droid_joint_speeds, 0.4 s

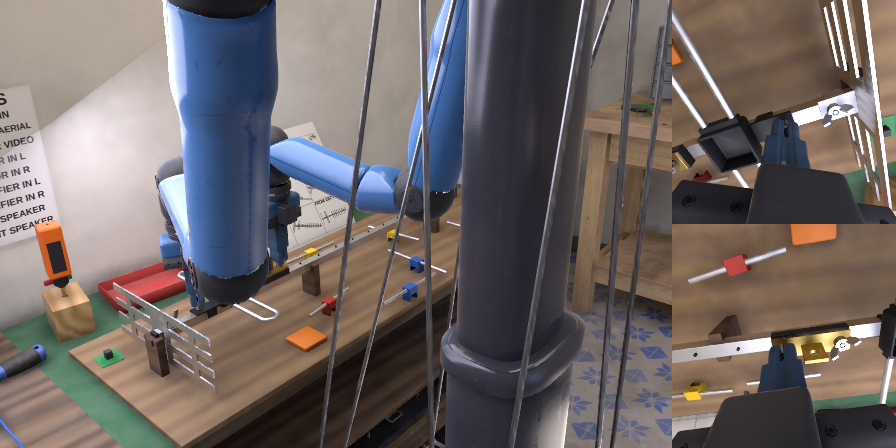R joints -10 7 97 0 -104 -172, 470 -144 132, 0 0 -100, -3 100 0, 2. L joints -23 11 89 0 -100 172, 471 52 120, 0 0 -100, 52 86 0, 2. Torso joints 829. Base. Camera -420 582 666, 65 -65 -38, -72 -69 -4

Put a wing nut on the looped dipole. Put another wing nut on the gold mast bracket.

[0.01, -0.01, 0.02, 0.00, -0.01, 0.71, 0.92, 0.00, 0.01, 0.01, 0.01, -0.02, -0.72, 0.82, 0.000, 0.000, 0.000, 0.000]
